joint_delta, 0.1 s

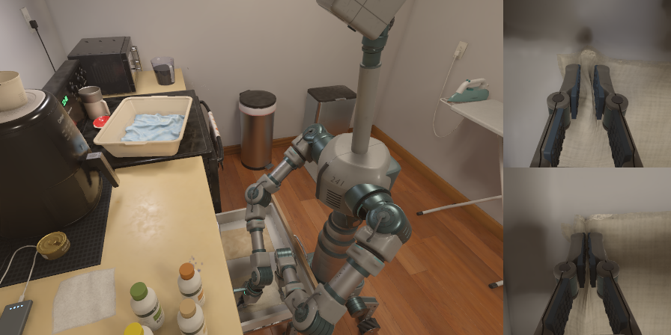R joints 62 -5 -105 67 -150 66 -89, 474 107 20, 42 1 -91, 5 -100 2, 2. L joints 62 23 -113 107 -134 84 12, 276 113 19, -1 26 -97, 100 5 0, 12. Torso joints 220. Base. Camera 568 614 1170, -21 -75 -62, -97 26 1

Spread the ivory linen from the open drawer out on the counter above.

R499499499496502500498498 L499498498489494496498495
